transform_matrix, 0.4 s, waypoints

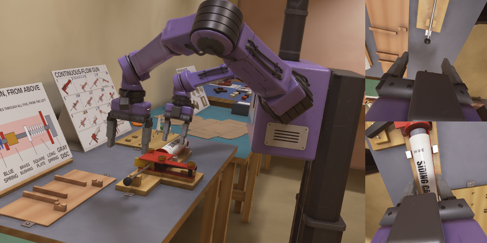R 372 -243 76, 5 27 -96, 98 -19 0, 54. L 455 176 151, -1 -3 -100, -98 19 0, 87. Base. Camera 228 1367 492, 7 -98 -21, -99 -10 12
right matrix: 0.182 0.982 0.055 0.372 0.945 -0.190 0.267 -0.243 0.273 0.003 -0.962 0.076; gripper: 0.054
left matrix: -0.186 -0.982 -0.008 0.455 -0.982 0.187 -0.030 0.176 0.031 0.003 -1.000 0.151; gripper: 0.087
base: 0.000 0.000 0.000

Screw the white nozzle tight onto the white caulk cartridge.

right matrix: 0.294 0.952 0.084 0.374 0.918 -0.305 0.254 -0.263 0.267 0.002 -0.964 0.176
left matrix: -0.185 -0.982 -0.026 0.436 -0.972 0.187 -0.140 0.064 0.143 -0.001 -0.990 0.151; gripper: 0.079
base: 0.000 0.000 0.001
